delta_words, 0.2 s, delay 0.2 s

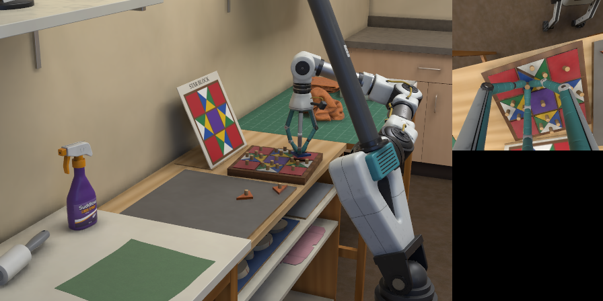R 250 764 2279, 0 100 0, -93 0 -38, 7, tips 0 -10 199, 8 5 199, -8 5 199. Base. Camera 1590, 0 32 95, 100 0 0

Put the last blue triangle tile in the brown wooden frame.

R right 4 down 14 away 3 tipaway 0 close 7t500512496i484490493m516491493 B500500500
